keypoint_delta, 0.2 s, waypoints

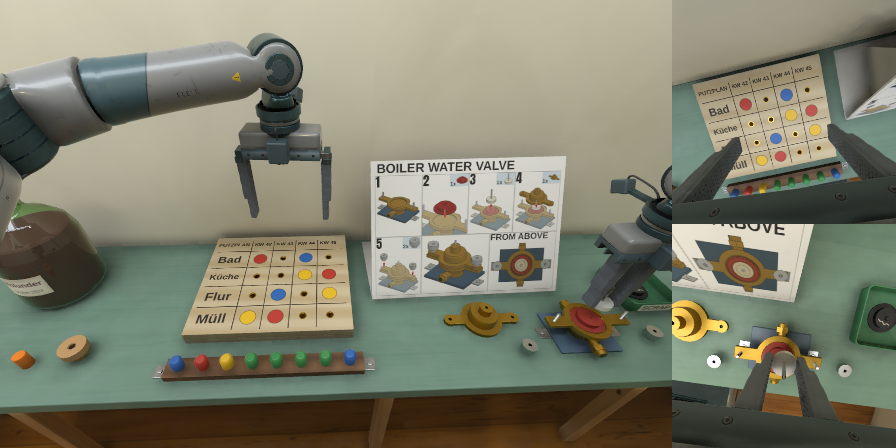R 497 468 364, 1 100 0, 100 -1 4, 35. L -90 356 488, 0 100 0, 100 0 -4, 128. Base. Camera 564, 0 62 78, 100 0 0

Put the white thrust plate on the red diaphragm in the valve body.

R492512492510500500490500500 L500500500500500501500500501 B501500500
